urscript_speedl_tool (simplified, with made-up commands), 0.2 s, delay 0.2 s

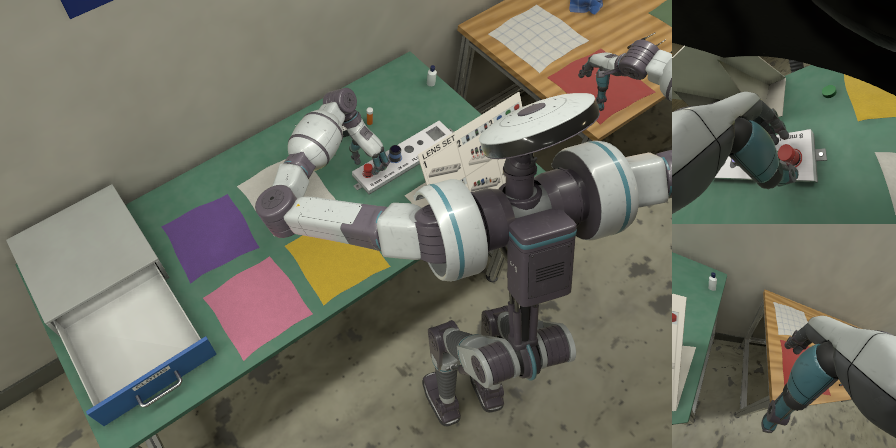R 745 1460 1403, 0 100 0, -14 0 99, 119, tips 21 -14 152, 30 130 154, 6 130 155. L 30 1665 1284, -1 100 0, -85 -1 53, 50, tips 22 -19 153, 30 -90 155, 5 -91 155. Base. Camera 1742, -4 85 53, 100 5 0

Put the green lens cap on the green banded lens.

right: speedl(in_tool([0.000, 0.000, 0.000, 0.00, 0.00, 0.00]), a=5)
right: rq_move(0)
right: set_thumb([0.000, 0.000, 0.000])
right: set_index([0.000, 0.000, 0.000])
right: set_middle([0.000, 0.000, 0.000])
left: speedl(in_tool([0.000, 0.000, -0.010, 0.00, 0.00, 0.00]), a=5)
left: rq_move(156)
left: set_thumb([0.000, 0.000, 0.000])
left: set_index([0.000, -0.007, -0.001])
left: set_middle([0.000, 0.000, 0.000])
set_base([0.000, 0.000, 0.00])
